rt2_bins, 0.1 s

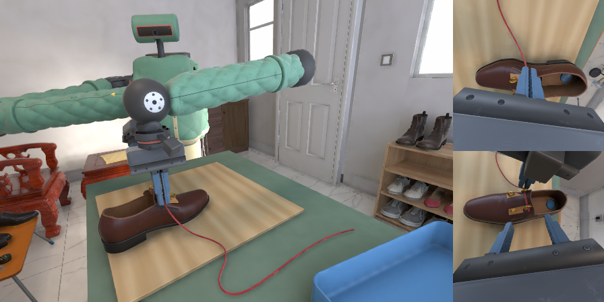R 765 78 127, 63 10 -77, 62 -66 42, 60. L 854 130 94, 4 2 -100, 40 -92 0, 3. Base. Camera 1297 260 344, -95 3 -32, 5 100 -5

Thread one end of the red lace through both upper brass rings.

0 128 128 128 128 128 128 116 127 127 129 130 122 134 241 128 128 128
